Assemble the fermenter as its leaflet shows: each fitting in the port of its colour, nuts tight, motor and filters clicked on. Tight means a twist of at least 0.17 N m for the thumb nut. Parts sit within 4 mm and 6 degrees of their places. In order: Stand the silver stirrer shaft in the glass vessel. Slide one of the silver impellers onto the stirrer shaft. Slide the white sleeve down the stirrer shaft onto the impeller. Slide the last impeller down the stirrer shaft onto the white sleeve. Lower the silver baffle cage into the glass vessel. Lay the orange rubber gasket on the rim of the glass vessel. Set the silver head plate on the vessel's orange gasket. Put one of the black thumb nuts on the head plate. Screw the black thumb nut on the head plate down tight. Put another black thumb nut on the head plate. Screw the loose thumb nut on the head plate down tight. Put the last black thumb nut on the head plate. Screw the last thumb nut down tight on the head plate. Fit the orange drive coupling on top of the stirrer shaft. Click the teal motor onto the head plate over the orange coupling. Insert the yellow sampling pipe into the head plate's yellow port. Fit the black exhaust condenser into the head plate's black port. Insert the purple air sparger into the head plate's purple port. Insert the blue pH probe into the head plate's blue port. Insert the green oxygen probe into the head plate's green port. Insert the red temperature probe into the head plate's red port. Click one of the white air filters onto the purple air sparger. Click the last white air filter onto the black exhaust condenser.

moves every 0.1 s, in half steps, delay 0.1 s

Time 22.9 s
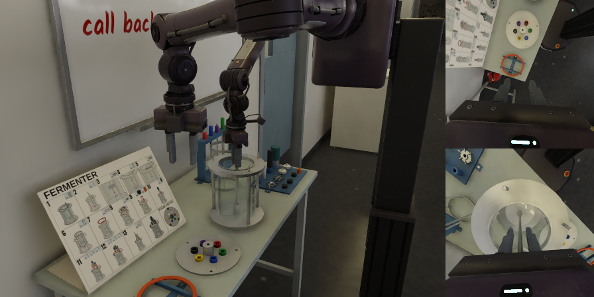C520 R507621544500600500528500404026e538506595 L472579449500600500597500475040e514495391

hold
hold
R504470501
R504438501
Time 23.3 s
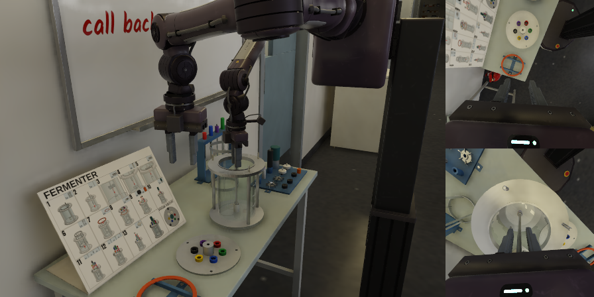C520 R507621544500600500528500404026e538506595 L472579449500600500597500475040e514495391

R503414502e506446516
R511410509501496498500e509438516 Le495498504
R529442536502484494500e520450528
R550482562504472491534
